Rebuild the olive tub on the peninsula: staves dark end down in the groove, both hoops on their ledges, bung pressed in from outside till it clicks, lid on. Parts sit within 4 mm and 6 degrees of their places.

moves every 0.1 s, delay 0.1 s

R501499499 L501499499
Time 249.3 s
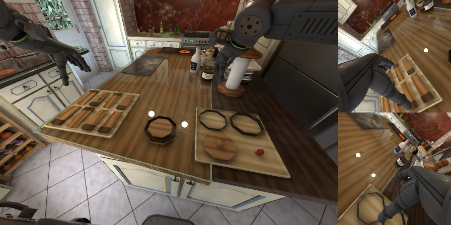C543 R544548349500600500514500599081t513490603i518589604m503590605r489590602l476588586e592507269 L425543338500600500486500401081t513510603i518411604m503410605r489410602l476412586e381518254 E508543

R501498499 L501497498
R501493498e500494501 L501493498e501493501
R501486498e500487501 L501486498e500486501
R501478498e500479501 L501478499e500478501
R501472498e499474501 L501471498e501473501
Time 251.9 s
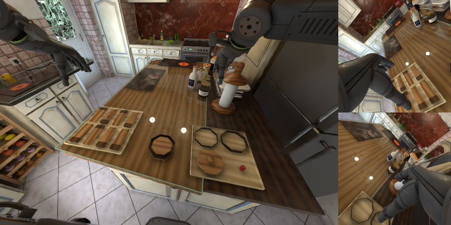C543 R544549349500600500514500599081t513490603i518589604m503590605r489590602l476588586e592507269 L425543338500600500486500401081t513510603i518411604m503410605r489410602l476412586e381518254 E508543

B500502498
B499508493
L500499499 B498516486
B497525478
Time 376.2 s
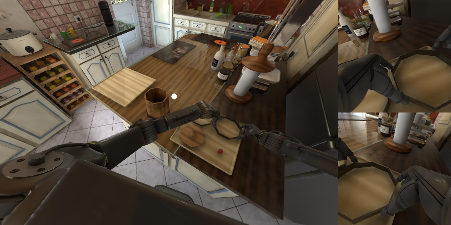C552 R599644326462589525555500584046t510499605i511578606m505537554r492534548l482534543e622565236 L571645344538589476446500416048t510502605i511420606m506463554r492467549l482466544e473603303 E518552

R490431501 L494431499
R484431503 L488431501
R478433506i502487501r500501499 L482433503r500499499l500499499
R468439509 L472437507e478477523
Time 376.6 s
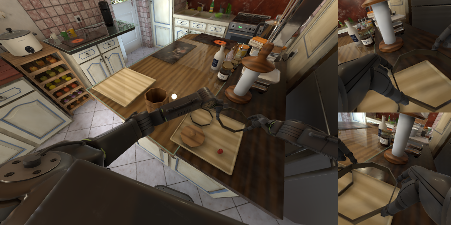C552 R597623327462589525555500584046t510499605i511578606m505538553r491535548l482535543e625553233 L569623345538589476446500416049t510502605i511420606m506462552r492466548l482466543e469598309 E518552

R458444512e495475516 L462444509e468474525
R448453514e491477528 L452452512e460477522
R441460517e488479536 L445460514
R436469518e484483543 L440469516
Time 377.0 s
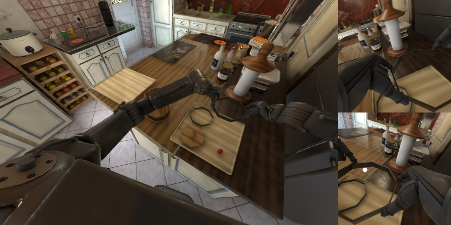C552 R584606331462589525555500584046t510499605i511578606m505538553r491536547l482535542e623545236 L556606349538589476446500416049t510502605i511420606m506462552r492465547l482465542e459591316 E518552

R434476519e479485549 L438476517
R432483519e474488554 L436482517e447487503
R430487520t506513501e469490556 L435487517e444483501
R429491519e464493556 L434491518e445484497
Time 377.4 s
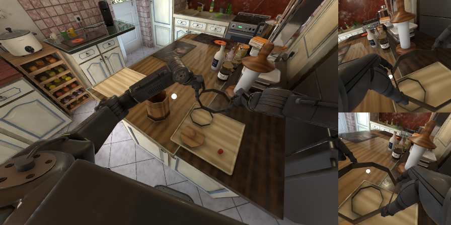C552 R564599337462589524555500584046t510499605i511578606m505538553r491536547l482535542e618540250 L536599355538589476446500416049t510502605i511420606m506462552r492465547l482465542e443587318 E518552

R429494520e459496555 L433494518
R430497519e455499553 L434497518t506486502r499499500
R431500519e452501550 L435499517
R433501518e449502546 L437501517
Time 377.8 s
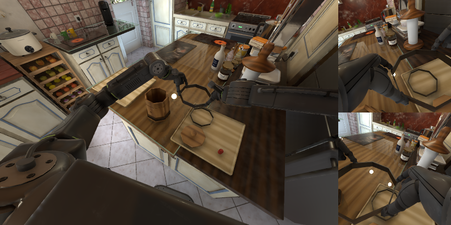C552 R542597344463590524555500584046t510499605i511578606m505538553r491536547l482535542e606537267 L514597362538589476446500416049t510502605i511420606m506462552r491464547l482465542e425583316 E518552

R435503518 L440503516
R438504517 L443505515
R442506516 L446505514
R446507514t507513502i501487501e451510527 L450507513
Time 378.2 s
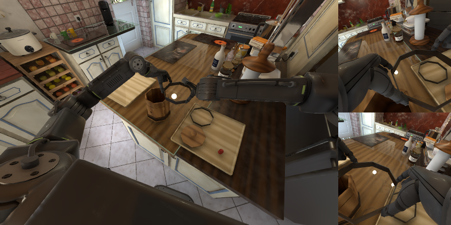C552 R522598350463590524554500584046t510499605i511578606m505538553r491536547l482535542e591538281 L494599368538589475446500416049t510502605i510420606m506462552r491464547l482465542e413581311 E518552

R449508513e452509523 L453508512
R452509512 L456509511
R456510512 L459510510
R460512510 L464513509
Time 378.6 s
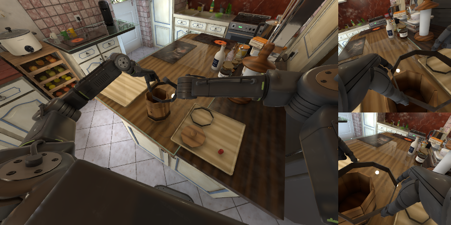C552 R506602355463590524554500584046t510499605i510577606m505538553r491536547l482535542e576541289 L478601373538589475446500416049t510502605i511420606m506462552r491464547l482465542e405579306 E518552

R466514509 L470515507
R476512506501501501500e475520507 L479513504
R485509503e485519504 L489508501
Re493514502 L497504499
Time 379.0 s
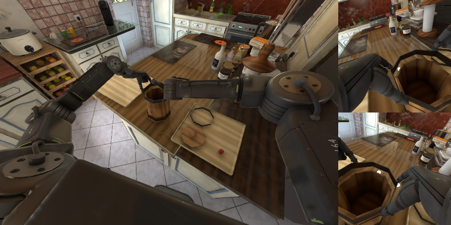C552 R496606358463590524555500584046t510499605i510577606m505538553r491536547l482535542e566546292 L468606376538589475446500416048t510502605i511420606m506462552r491464547l482465542e402579303 E518552

hold
hold
hold
hold
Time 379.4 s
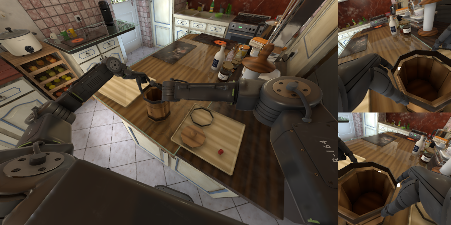C552 R495608358462589525555500584046t510499605i510577606m505538553r491536547l482535542e564550293 L467607376538589475446500416048t510502605i511420606m506462552r491464547l482465542e402579303 E518552

R500501499500500500500e500507500 L504502497
R502504498e500512500 L505506496500500499500e502503502
R502511498e501520500 L506512495e502506499
R501517498e500528499 L505517496
R500520499501500500500e499532498 L504520497
